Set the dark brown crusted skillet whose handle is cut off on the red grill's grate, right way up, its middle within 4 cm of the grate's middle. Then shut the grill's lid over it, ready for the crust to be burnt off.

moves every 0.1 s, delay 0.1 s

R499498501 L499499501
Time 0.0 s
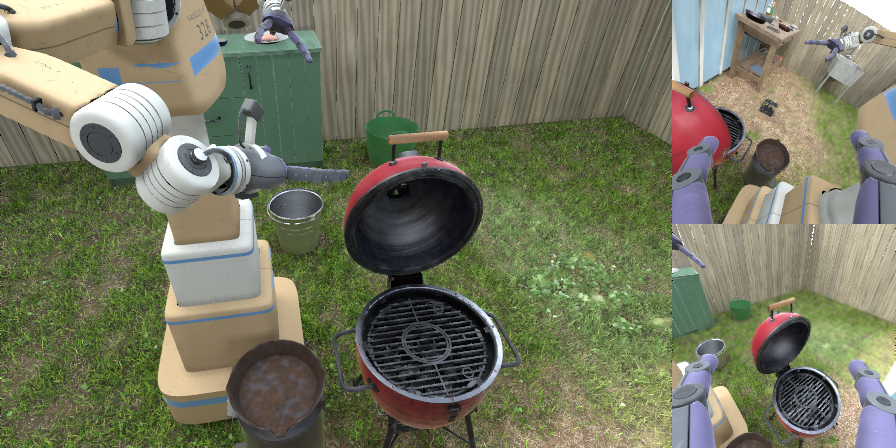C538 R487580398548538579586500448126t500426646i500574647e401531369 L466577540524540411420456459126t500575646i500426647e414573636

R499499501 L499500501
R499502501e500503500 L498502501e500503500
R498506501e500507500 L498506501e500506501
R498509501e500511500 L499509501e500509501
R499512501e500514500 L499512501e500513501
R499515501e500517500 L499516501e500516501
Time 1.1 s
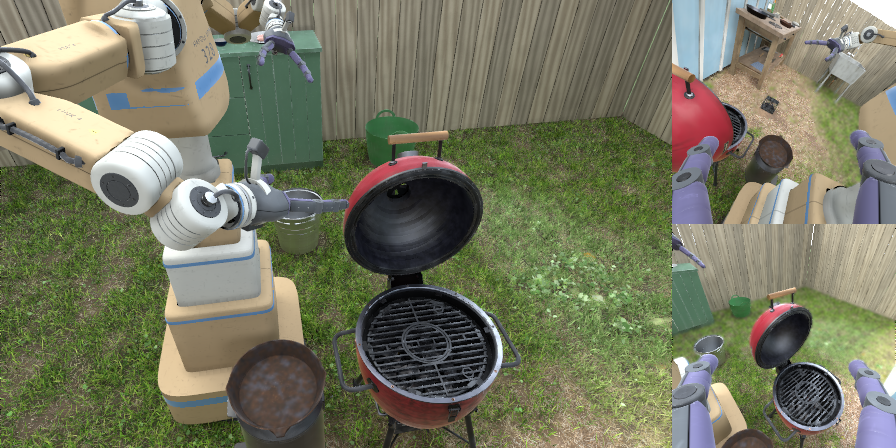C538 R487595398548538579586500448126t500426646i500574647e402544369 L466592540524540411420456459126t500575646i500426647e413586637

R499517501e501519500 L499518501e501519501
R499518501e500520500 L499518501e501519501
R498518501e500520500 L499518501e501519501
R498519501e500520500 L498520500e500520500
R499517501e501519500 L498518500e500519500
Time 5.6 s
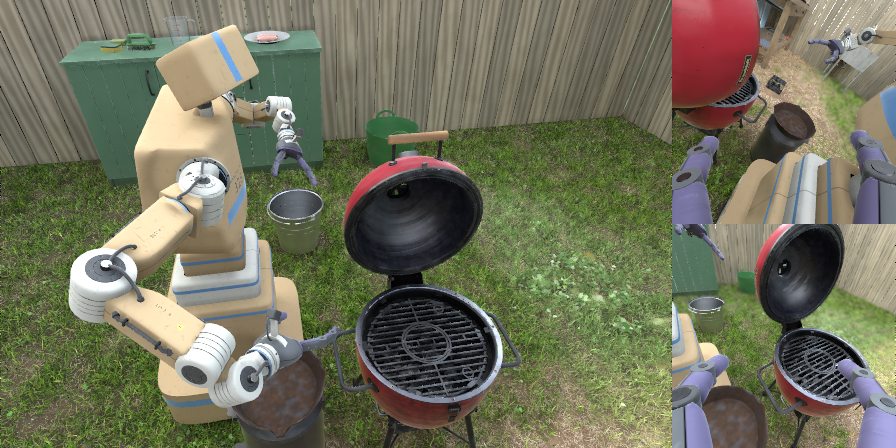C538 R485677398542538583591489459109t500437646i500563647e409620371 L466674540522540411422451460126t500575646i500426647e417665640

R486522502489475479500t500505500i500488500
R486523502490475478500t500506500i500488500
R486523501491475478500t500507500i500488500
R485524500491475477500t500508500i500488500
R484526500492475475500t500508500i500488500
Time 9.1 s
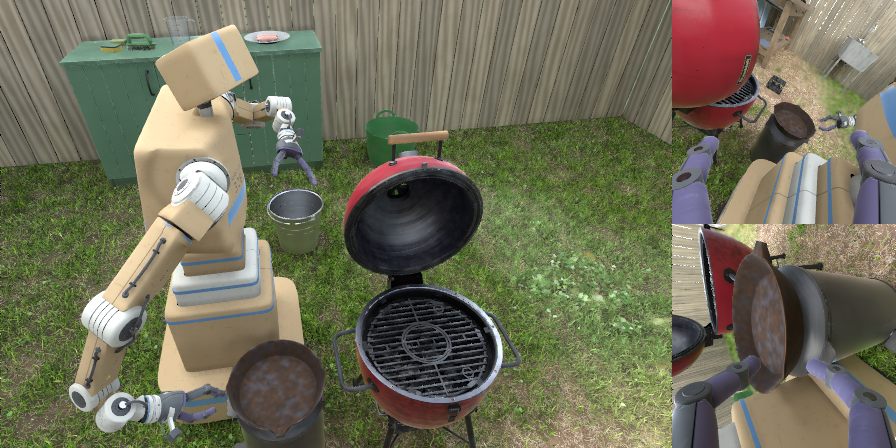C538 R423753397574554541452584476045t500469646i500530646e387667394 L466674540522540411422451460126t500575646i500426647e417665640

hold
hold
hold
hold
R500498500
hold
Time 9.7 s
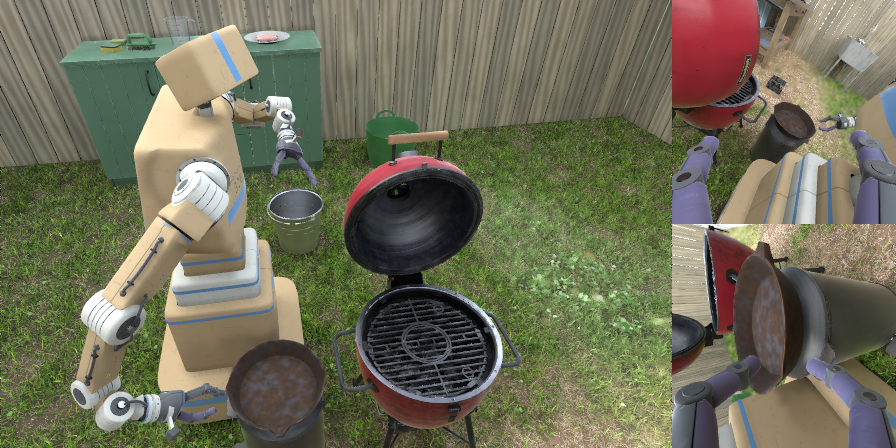C538 R423753397574554540453584475045t500469646i500530646e387667395 L466674540522540411422451460126t500575646i500426647e417665640

R500498500
hold
hold
hold
R505505503t500505500i500496500
R511511506500500499500
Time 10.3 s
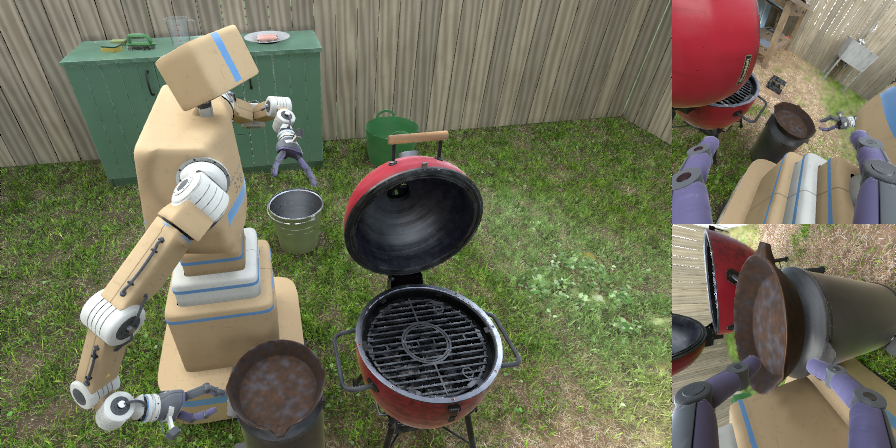C538 R423753397574554540453584475045t500469646i500530646e387667394 L466674540522540411422451460126t500575646i500426647e417665640

R515517509t500505500i500496500
R517521510t500503500i500496500
R516523508t500506499i500492499
R512521507500500500500t500501500i500498500
R508516504t500507498i500491498
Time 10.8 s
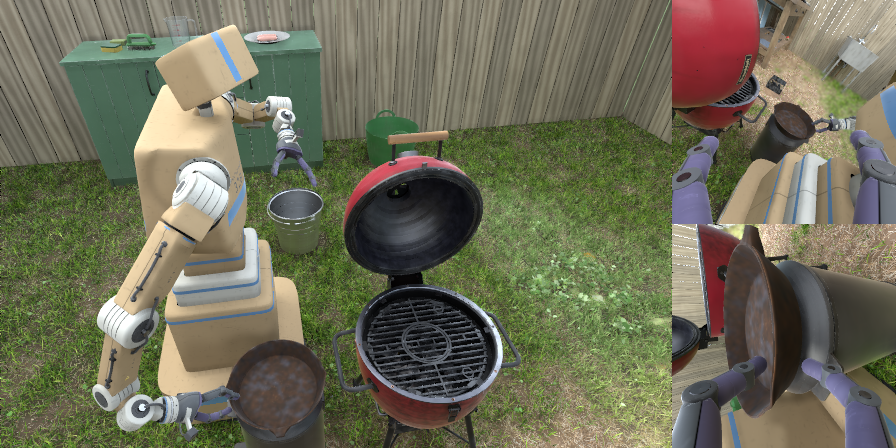C538 R431763402575553540454585475032t500476646i500524646e392675399 L466674540522540411423451460126t500575646i500426647e417665640

R505510502t500498501i500502501
R502505501
R500501500t500496501
hold
hold
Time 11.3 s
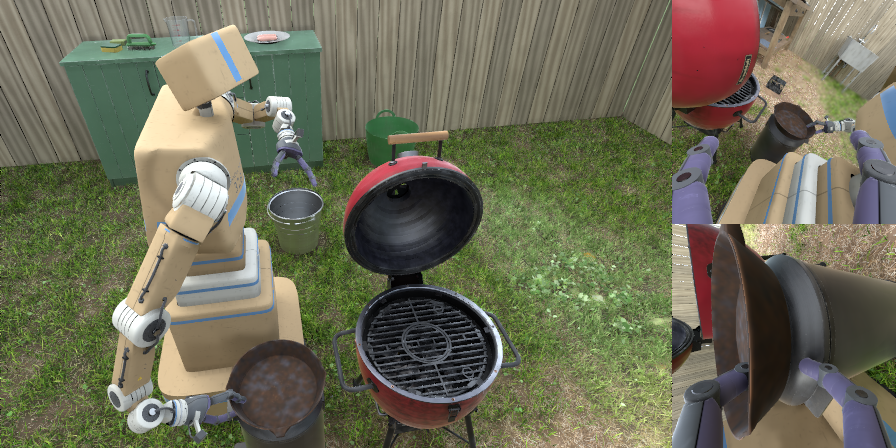C538 R433768403575553540454585475031t500476646i500523647e394680404 L466674540522540411422451460126t500575646i500426647e417665640

Rt500505500i500495500
hold
Rt500505500i500495500
Rt500505500i500495500
Rt500505500i500495500
Rt500505500i500495500
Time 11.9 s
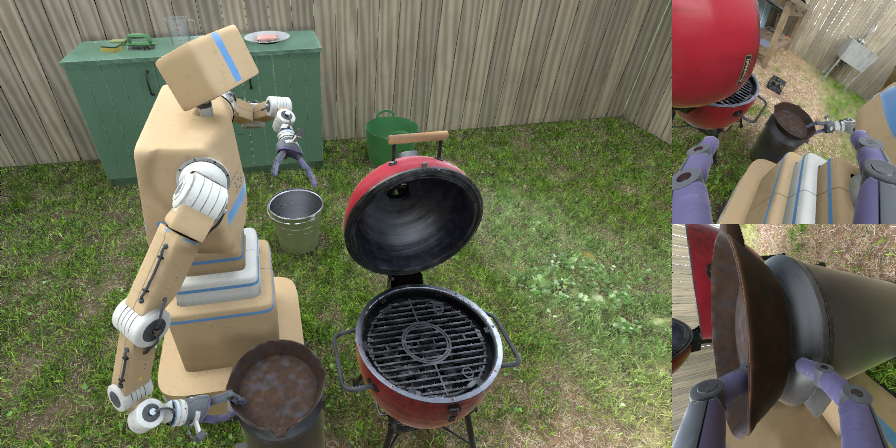C538 R433768403575553540454585475020t500481646i500518647e394680403 L466674540522540411423451460126t500575646i500426647e417665640

Rt500505500i500495500
Rt500505500i500495500
Rt500505500i500495500
Rt500501499i500498499
Rt500508496i500487494
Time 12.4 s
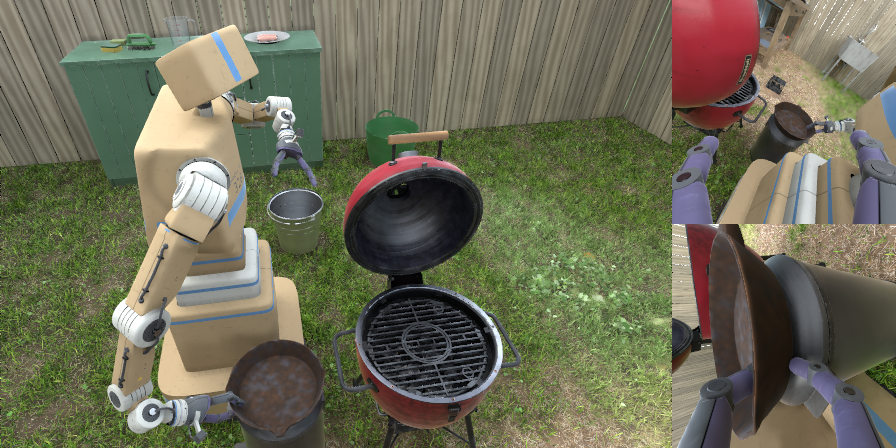C538 R433768403575553540454585475008t500488646i500513647e394680403 L466674540522540411423451460126t500575646i500426647e417665640

Rt500516492i500475487
Rt500521489i500469482
R500495500
R500489500499500500500i500469482
R501483500499500501500
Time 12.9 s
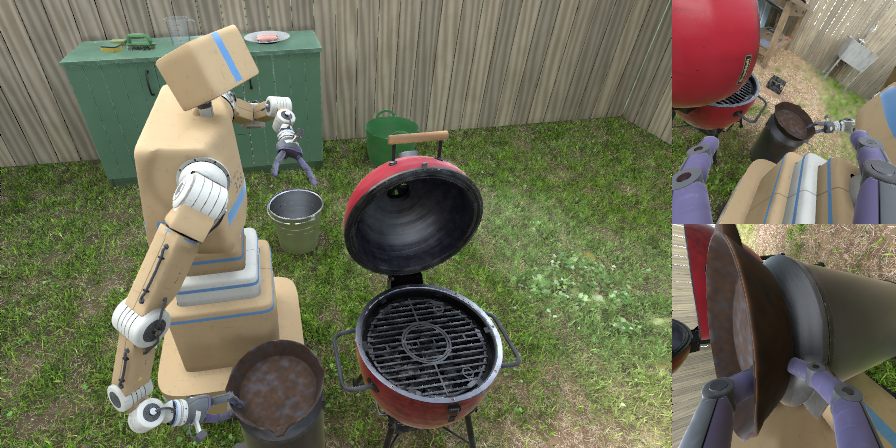C538 R434768403575553540453585475002t500492644i500510646e394680402 L466674540522540411423451460126t500575646i500426647e417665640

R501479501500500501500i500469482
R503474503500499500500
R505469504499499500500
R508466505499500501500
R510461506500500500500t500517491
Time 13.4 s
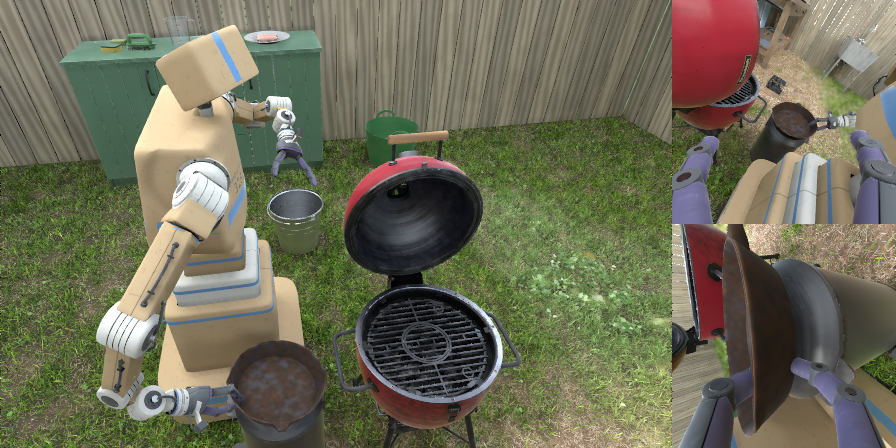C538 R434759403570561537447579471006t500492645i500514646e400664384 L466674540522540411423451460126t500575646i500426647e417665640

R513461507501500498500
R515467508502500496500t500518490
R514472508503500496500
R512477507503500496500
R509481506503500495500
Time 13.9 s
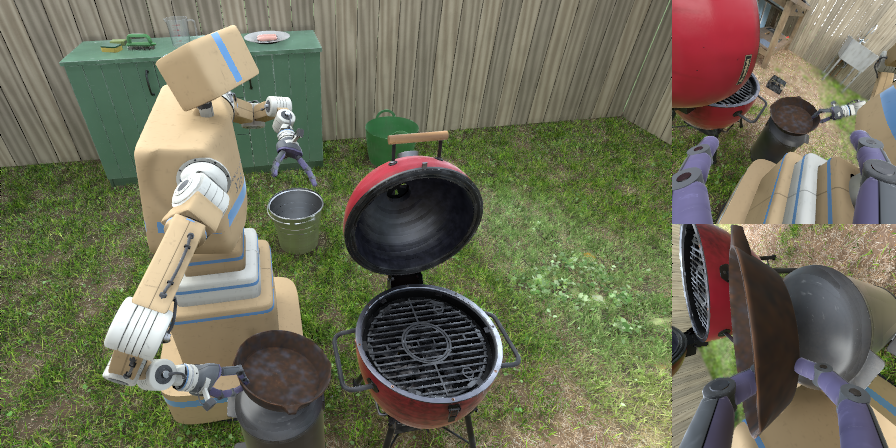C538 R440744407564569534440573467008t500493644i500517646e415648372 L466674540522540411423451460126t500575646i500426647e416665640

R507484505503500495500
R504488503
hold
hold
R500495500
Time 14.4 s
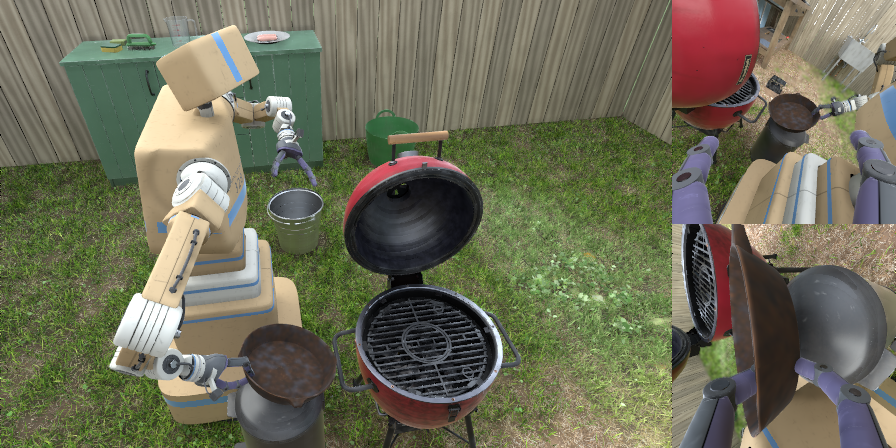C538 R443740408563570534439571466008t500493644i500517646e420644371 L466674540522540411423451460126t500575646i500426647e416665640

hold
R500494501
R503489502503500494500
R507483504503499494500
R512478506
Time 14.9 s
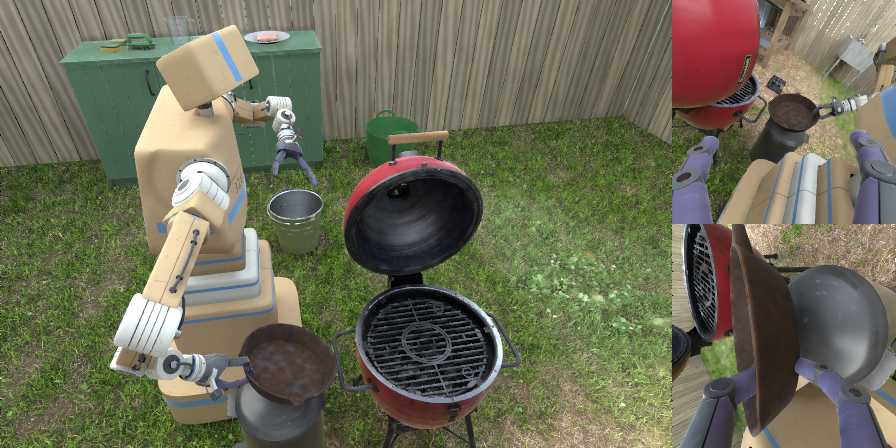C538 R444739409563570534439572466008t500493644i500518646e420643370 L466674540522540411423451460126t500575646i500426647e416665640

R515474507503498494500
R520471508503497494500
R525468510504498494500
R531468512504498494500
R536470513
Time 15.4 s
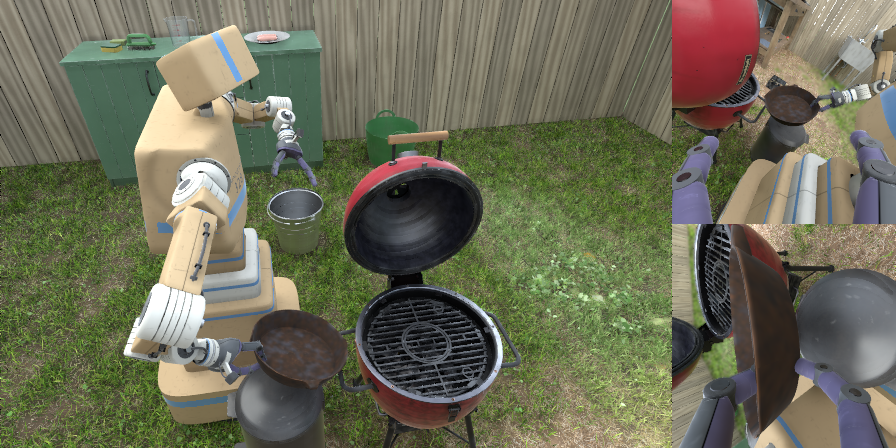C538 R452729412561570536440571464008t500493644i500518646e434634369 L466674540522540411423451460126t500575646i500426647e416665640

R542475514
R544481514504501493500
R545488514504502494500
R546493513503503495500
R546497512503504495500e493504498
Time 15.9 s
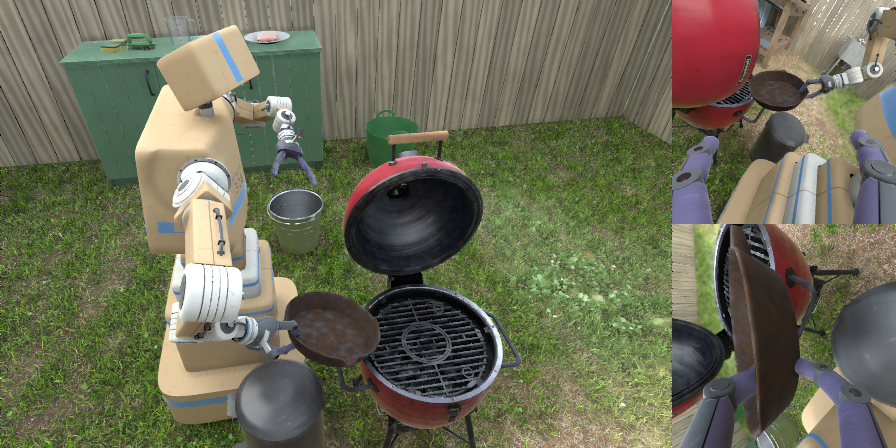C538 R474719420561570537440571463008t500493644i500518646e450624372 L466674540522540411423451460126t500575646i500426647e416665640

R547498513503504495500
R546496513504504495500
R546494513504504495500
R547492513503504495500
R548489513503504495500
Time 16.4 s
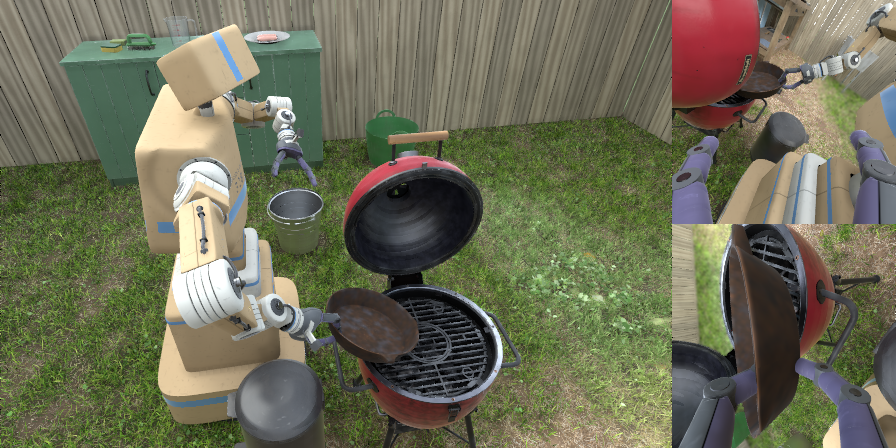C538 R502720427563571532437571468008t500493644i500518646e448626372 L466674540522540411423451459126t500575646i500426647e416665640

R546487512503504494500e479550501
R545485513503504494500
R544483514503503495500
R540480513503503494500
R533480511503503493500
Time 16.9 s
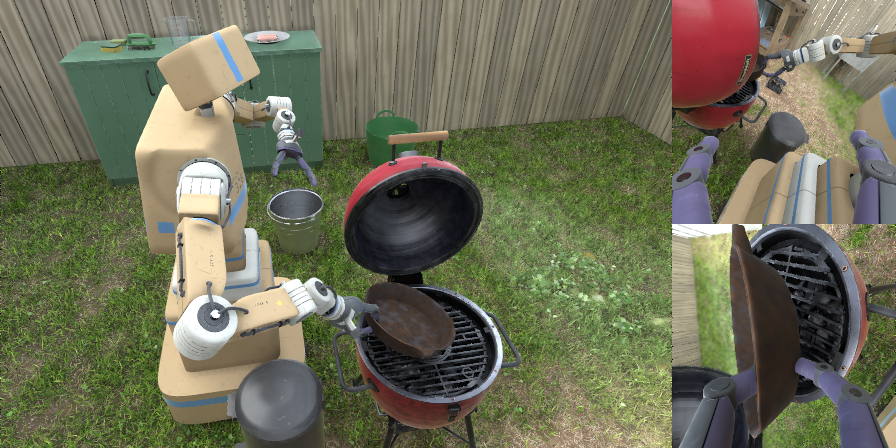C538 R526718433564572526433569472008t500493644i500518646e443650374 L466674540522540411423451459126t500575646i500426647e416665640

R527481509503502493500
R519484507502502494500
R514486505
R507488504
R502490502
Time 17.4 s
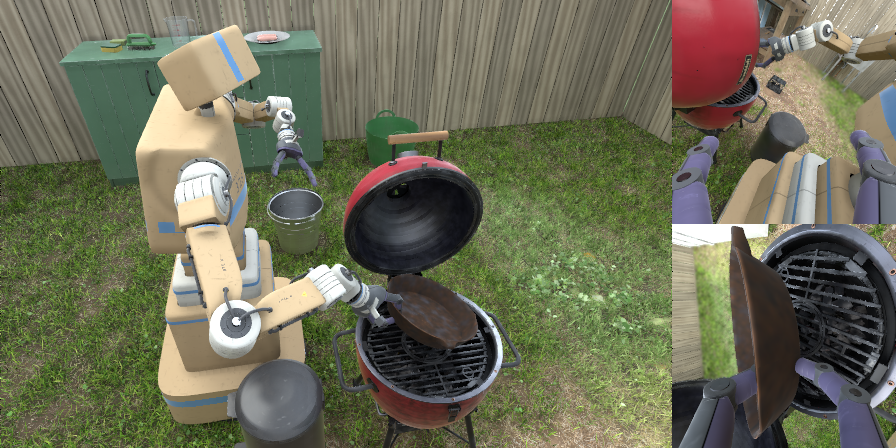C538 R539713436565573523432569474008t500493644i500518646e452659381 L466674540522540411423451459126t500575646i500426647e416665640

R500492502503500494500
R500492502504500492500
hold
hold
R500492502503500493500 L499499501
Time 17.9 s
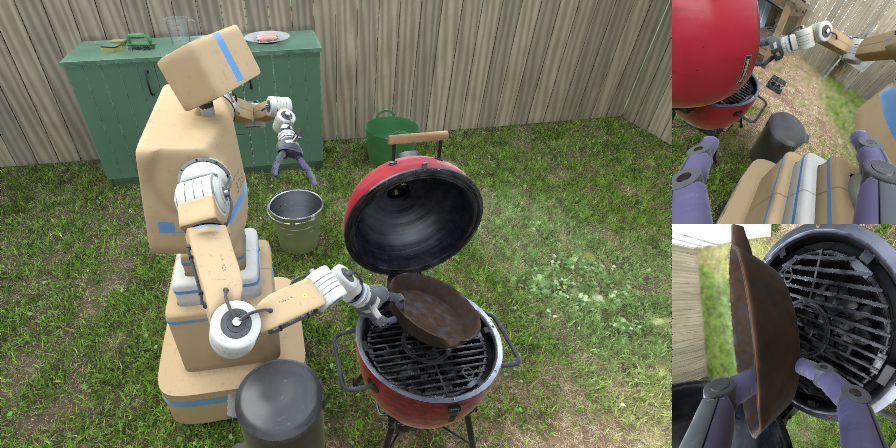C538 R539713436566571524433570475008t500493644i500518646e452659381 L466674540522540411423451460126t500575646i500426647e416665640

R500497502503500492500e497504498 L499504501e502497505
R499506502e499510497 L498512500500501500500e505479518
R498515502503500493500e500517497 L499521501500500501500e506480520
R499518501e500520498 L501528503499499502500e503503509
R500518502e500521499 L500531502499500503500e501522501
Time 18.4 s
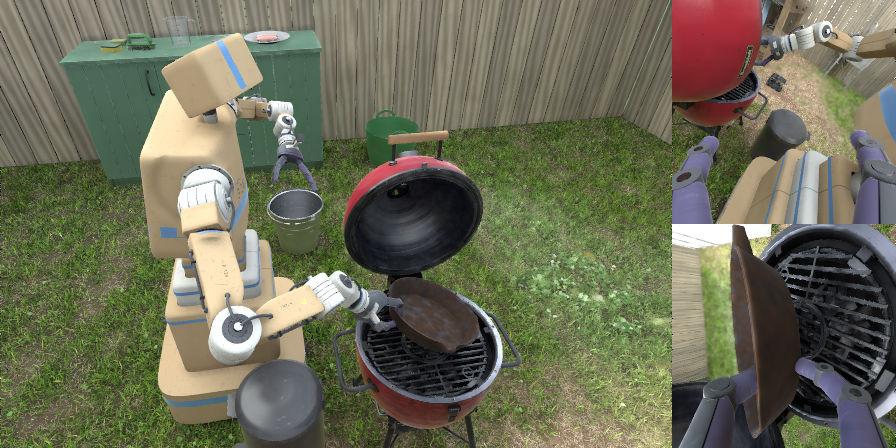C538 R539718436567570524434571475008t500493644i500518646e452663380 L466678540521540411423451460126t500575646i500426647e418660646

R500518502e501522499 L498532501499500503500e502528499
R500513501e501519498 L499526500499500502500e503526499
R500506502504500492500e502516497 L499519501e505523500
Re501512500 L499508501500500501500
R500492502
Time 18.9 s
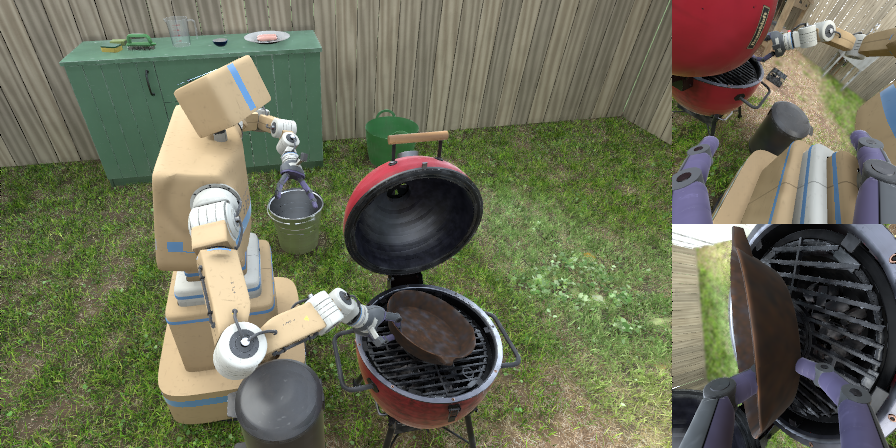C538 R539732436568569524435572476008t500493644i500518646e453673378 L467696540519540410425447460126t500575646i500426647e418672647

hold
hold
hold
R501497503502500497500 Le503496501
R501501503501499500500
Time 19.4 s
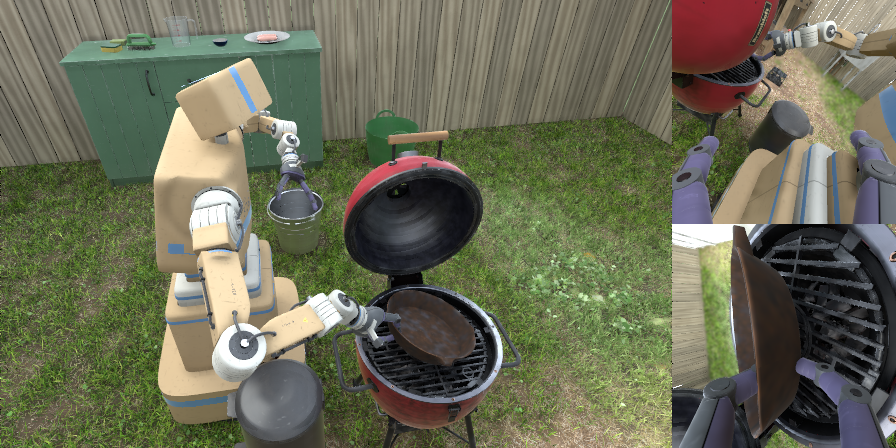C538 R539732436568569525436573476008t500493644i500518646e452673378 L466696540519540410426446460126t500575646i500426647e419673647

R501508504499499503500
R502509504499500504500
R500513503499500505500
R499515502498499505500
R499518501498499505500
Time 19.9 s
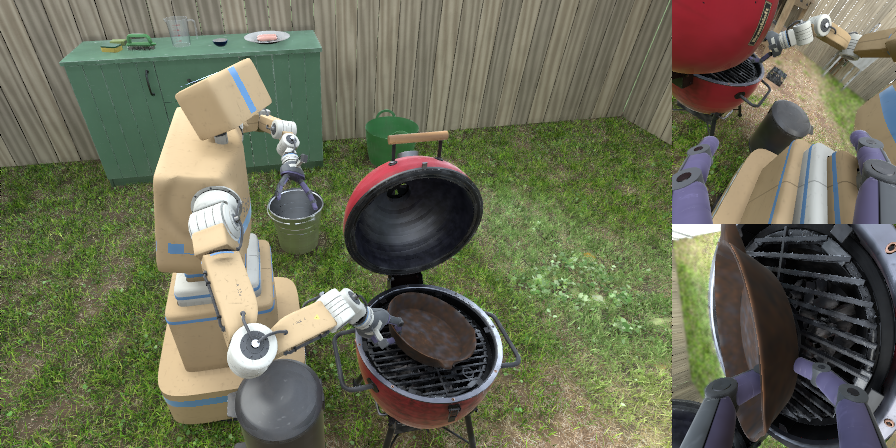C538 R540738437560577523428564473003t500496643i500516647e458678382 L466696540519540410426446460126t500575646i500426647e419672647

R499520501498500504500t500513492i500464480
R499519500498500504500
R499516500499500504500t500512493
R498512500499500503500
R497508500
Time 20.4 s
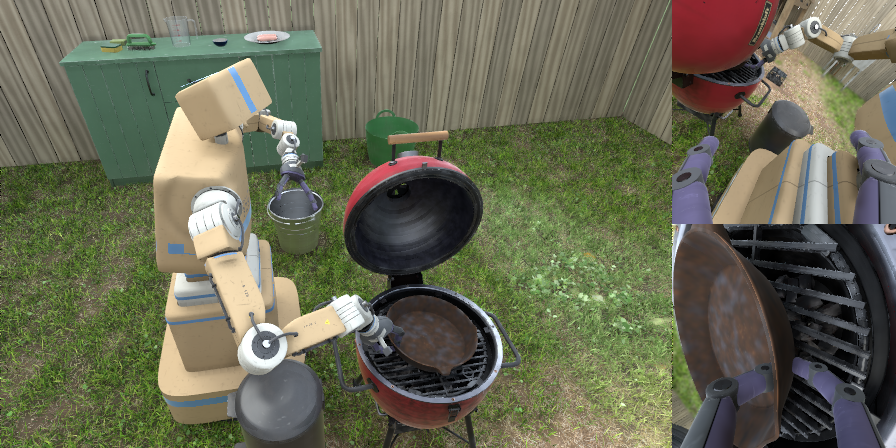C538 R540747438553582521423557471000t500497643i500513647e462683387 L466696540519540410426446460126t500575646i500426647e419672647

R498505501499500501500
hold
hold
hold
hold
hold
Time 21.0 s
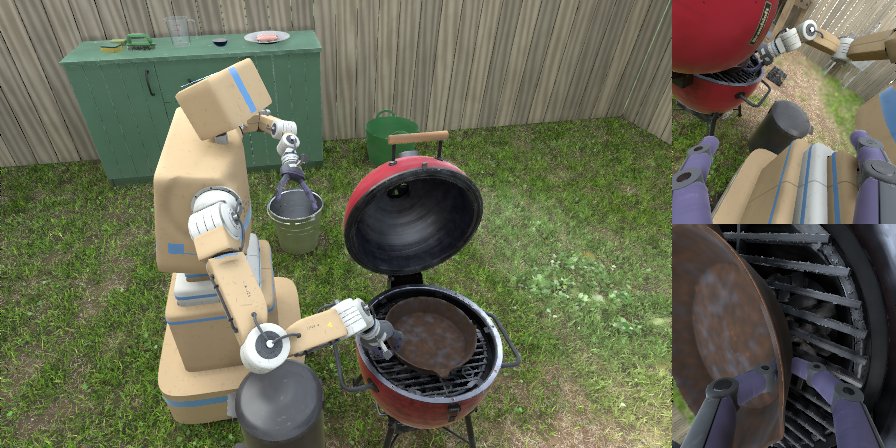C538 R540752438550584520421554470000t500497643i500512647e462685389 L466696540519540410426446460126t500575646i500426647e419672647

R498496499
hold
R498496500499500501500
R498496500499500502500
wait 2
R500497501499500503500t500507496i500483492
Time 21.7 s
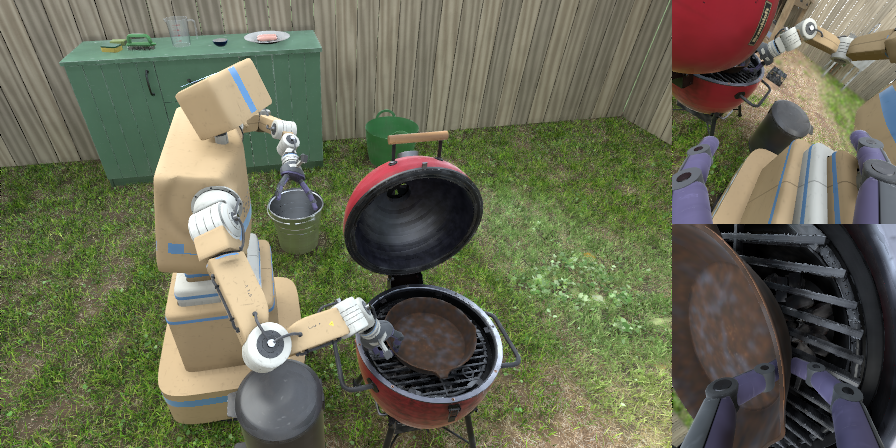C538 R540753438549585519420552470000t500496643i500511646e463685389 L466696540519540410426446460126t500575646i500426647e419672647

Rt500499500i500499500
Rt500498500i500502500
Rt500496500i500503499
Rt500487501i500509499
Rt500478502i500519499
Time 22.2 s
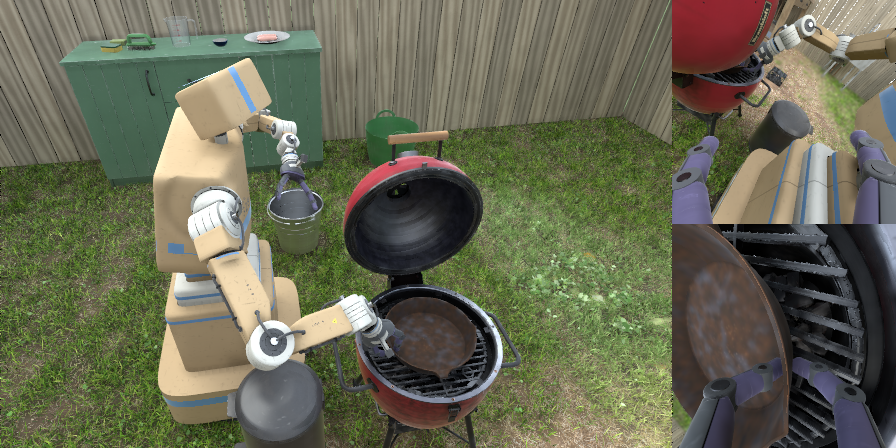C538 R540752438547587518419550470004t500494643i500515647e465684390 L466696541519540410426446460126t500575646i500426647e419672647

Rt500480502i500516500
Rt500487501i500510500
Rt500494501i500507501
Ri500507501
Ri500508501
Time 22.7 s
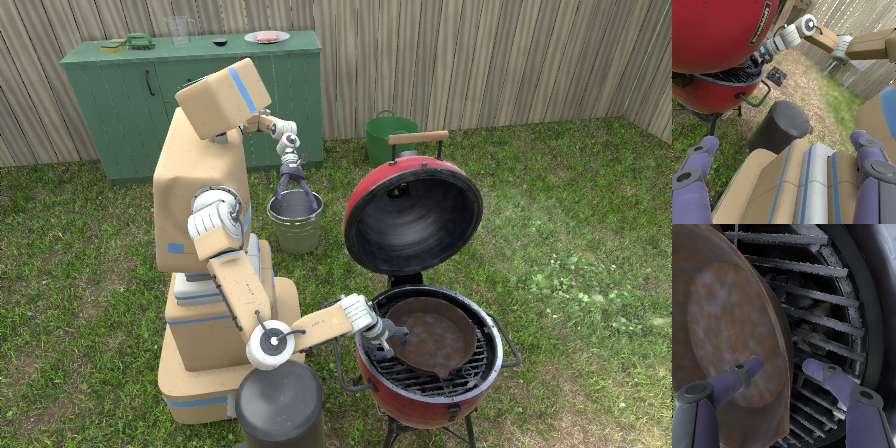C538 R540752438547587518419550470039t500470646i500526645e465684390 L466696541519540410426446460126t500575646i500426647e419672647

R498499500i500509501
R497496499i500509502
R496492499500500499500i500509502
R495486499500500497500
R494478498501500496500i500499500
R496470500501500494500i500496499
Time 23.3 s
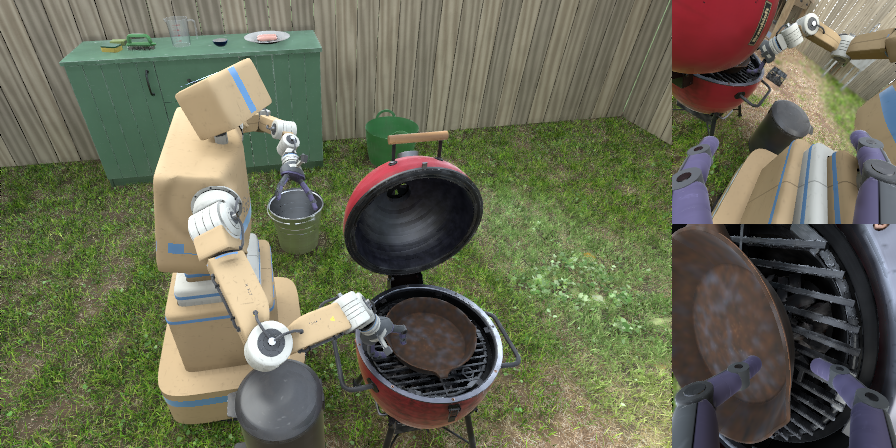C538 R539748438548586518420552470049t500470646i500535647e464683388 L466696540519540410426446460126t500575646i500426647e419672647

R500463505499499491500i500495499
R506463511497498488500
R514465517495498485500
R518466520493499484500
R519466522492499485500
